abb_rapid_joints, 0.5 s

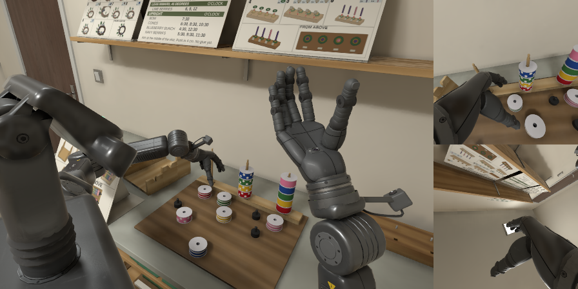R joints 53 13 -12 125 -95 21 -14, 367 -95 620, -7 7 99, 33 94 -5, 96, tips 15 -12 123, 21 106 124, 4 106 125, -13 107 122, -28 104 102. L joints 49 70 -40 106 55 -64 75, 535 378 151, 26 -37 -89, -83 -56 -1, 92, tips 15 8 124, 24 -99 125, 6 -99 126, -10 -41 62, -21 -39 57. Torso joints 302. Base. Camera 39 -307 692, 53 73 -43, 82 -58 2
T_ROB_R: MoveAbsJ [52.9,13.4,-12.2,125.0,-94.6,21.5,-13.7], vmax, fine, tool0;
T_ROB_R: g_MoveTo 96.0;
T_ROB_R: Set_thumb [15.0,-12.1,123.1];
T_ROB_R: Set_index [21.1,105.7,124.2];
T_ROB_R: Set_middle [4.0,106.4,125.3];
T_ROB_R: Set_ring [-12.5,106.7,121.6];
T_ROB_R: Set_little [-28.2,104.4,102.2];
T_ROB_L: MoveAbsJ [48.8,70.4,-39.9,106.3,54.5,-63.7,75.4], vmax, fine, tool0;
T_ROB_L: g_MoveTo 91.8;
T_ROB_L: Set_thumb [14.8,7.7,124.4];
T_ROB_L: Set_index [24.1,-98.9,125.5];
T_ROB_L: Set_middle [6.2,-99.5,125.5];
T_ROB_L: Set_ring [-9.6,-41.4,62.4];
T_ROB_L: Set_little [-21.1,-39.2,56.9];
Set_torso [301.9];
Set_base [0.0,0.0,0.0];

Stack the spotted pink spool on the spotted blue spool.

T_ROB_R: Set_thumb [14.9,-12.0,123.1];
T_ROB_R: Set_index [21.1,105.6,124.2];
T_ROB_R: Set_ring [-12.6,106.7,121.6];
T_ROB_R: Set_little [-28.2,104.3,102.2];
T_ROB_L: MoveAbsJ [28.7,95.3,-45.0,126.3,43.0,-41.3,100.9], vmax, fine, tool0;
T_ROB_L: g_MoveTo 92.2;
T_ROB_L: Set_thumb [14.8,6.9,124.5];
T_ROB_L: Set_index [24.0,-100.9,125.0];
T_ROB_L: Set_middle [6.2,-100.3,125.5];
T_ROB_L: Set_ring [-9.8,-41.0,64.8];
T_ROB_L: Set_little [-21.1,-39.2,58.7];
Set_base [0.0,-0.1,0.0];
